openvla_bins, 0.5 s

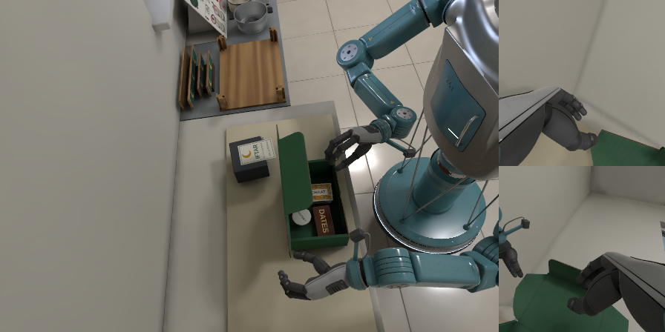R 224 -8 867, -67 72 18, -60 -38 -70, 32, tips 15 24 125, 21 70 125, 4 71 124. L 97 231 776, -58 -18 80, 63 -72 30, 39, tips 16 -20 125, 21 -74 125, 4 -74 125. Base. Camera 1001, -16 -49 -85

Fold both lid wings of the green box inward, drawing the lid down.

123 99 143 97 168 134 91 128 127 128 128 128 128 128 130 129 128 128 128 128 128 128 107 127 129 127 128 128 128 128 128 128 128 128 128
